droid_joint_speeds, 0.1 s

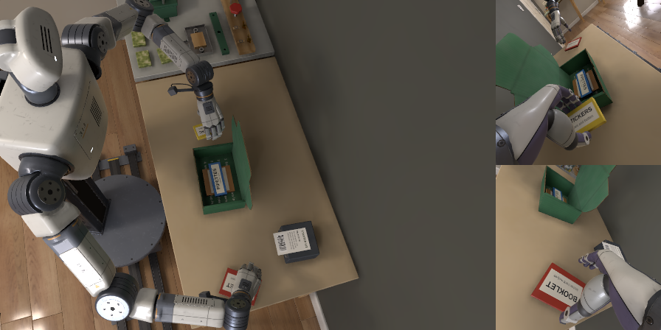R joints 38 36 -26 59 81 -80 -80, 589 -319 857, 1 2 -100, 24 97 2, 96, tips 15 -12 123, 21 106 124, 4 106 126, -13 107 121, -28 104 102. L joints 12 58 -34 120 68 -56 -25, 408 205 896, 0 0 -100, -46 89 0, 51, tips 15 -13 124, 21 -79 125, 4 -79 125, -13 -79 122, -27 -75 109. Torso joints 782. Base. Camera 523 -508 2268, 3 40 -92, 99 10 8

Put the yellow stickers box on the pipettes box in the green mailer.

[-0.01, 0.01, 0.00, 0.02, 0.00, 0.00, 0.01, 0.00, 0.000, 0.000, 0.000, 0.000, 0.000, 0.000, 0.000, 0.000, 0.000, 0.000, 0.000, 0.000, 0.000, 0.000, 0.000, 0.51, -0.68, -0.36, -0.26, -0.30, -0.42, 0.07, 0.62, 0.000, 0.000, 0.000, 0.000, 0.000, 0.000, 0.000, 0.000, 0.000, 0.000, 0.000, 0.000, 0.000, 0.000, 0.000, 0.000, 0.000, 0.000, 0.00]
